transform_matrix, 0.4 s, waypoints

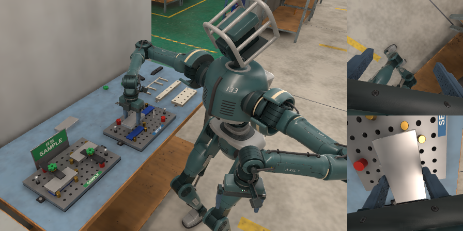R 345 -320 109, 0 0 -100, -38 92 0, 60. L 373 349 195, 0 0 -100, 72 -70 0, 110. Base. Camera 893 617 941, -53 -61 -60, -78 63 5
right matrix: -0.924 -0.383 0.002 0.345 -0.383 0.924 0.002 -0.320 -0.003 0.001 -1.000 0.109; gripper: 0.060
left matrix: 0.698 0.716 -0.004 0.373 0.716 -0.698 -0.001 0.349 -0.004 -0.002 -1.000 0.195; gripper: 0.110
base: 0.000 0.000 0.000

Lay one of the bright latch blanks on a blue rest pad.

right matrix: -0.938 -0.346 -0.001 0.343 -0.346 0.938 0.011 -0.314 -0.003 0.010 -1.000 0.101; gripper: 0.050
left matrix: 0.699 0.715 -0.005 0.373 0.715 -0.699 -0.002 0.349 -0.005 -0.002 -1.000 0.194
